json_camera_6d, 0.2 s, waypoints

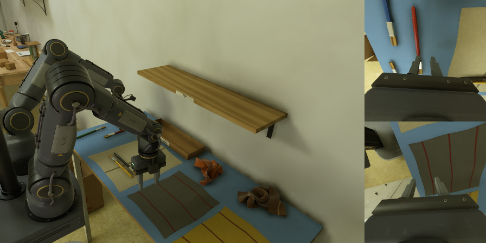R -121 221 963, -6 87 48, 85 -20 48, 50. L -335 26 1436, -5 88 47, 57 42 -71, 27. Base. Camera 784, 6 -88 -48
{"right": {"position": [-0.121, 0.221, 0.963], "rotation": [-0.517, -0.441, 0.734, 0.854, -0.204, 0.479], "gripper": 0.050}, "left": {"position": [-0.335, 0.026, 1.436], "rotation": [0.819, -0.232, 0.525, 0.572, 0.415, -0.708], "gripper": 0.027}, "base": [0.000, 0.000, 0.000]}

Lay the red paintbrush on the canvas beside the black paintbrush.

{"right": {"position": [-0.121, 0.221, 0.963], "rotation": [-0.517, -0.441, 0.733, 0.854, -0.204, 0.479], "gripper": 0.050}, "left": {"position": [-0.342, 0.023, 1.459], "rotation": [0.742, -0.281, 0.609, 0.669, 0.384, -0.637], "gripper": 0.027}, "base": [0.000, 0.000, 0.000]}
